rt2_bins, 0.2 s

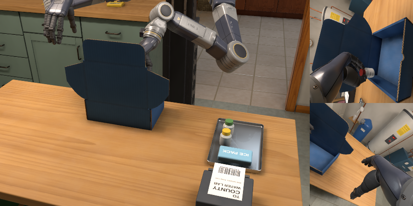R 482 -275 250, 0 0 -100, 100 0 0, 96, tips 15 -12 123, 21 106 124, 4 106 125, -13 107 122, -28 104 102. L 550 30 145, 35 31 -88, -76 65 -7, 18, tips 15 -30 124, 21 -62 125, 4 -63 125, -13 -57 122, -28 -59 109. Base. Camera 1502 367 644, -83 -26 -50, -29 96 -1

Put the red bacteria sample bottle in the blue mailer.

0 128 128 128 128 128 128 0 128 128 128 128 128 128 128 128 128 128 128 128 128 128 128 131 128 94 128 128 128 247 128 128 128 128 128 128 128 128 128 128 128 128 128 128 128 128 128 128
